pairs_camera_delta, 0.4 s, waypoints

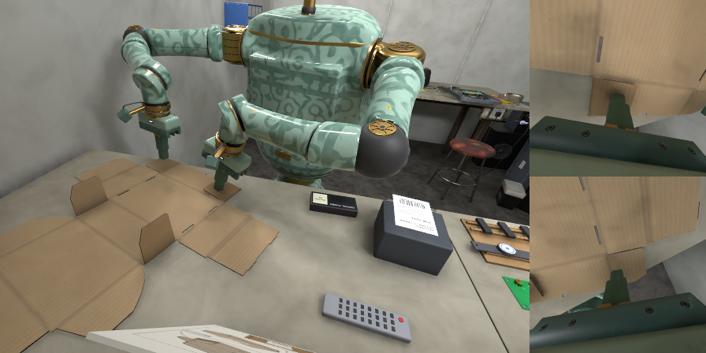R -293 -64 764, -8 85 53, -85 -33 41, 0. L -119 23 691, -29 73 62, -80 -54 26, 0. Base. Camera 414, 6 -85 -53

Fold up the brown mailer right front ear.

R: position x=-56 y=-7 z=+37 rotation rx=+0.7 ry=+0.0 rz=+0.1 | L: position x=+0 y=+5 z=+2 rotation rx=-0.2 ry=+0.1 rz=-0.2 | base forward=+0 left=+0 turn_left=+0.0
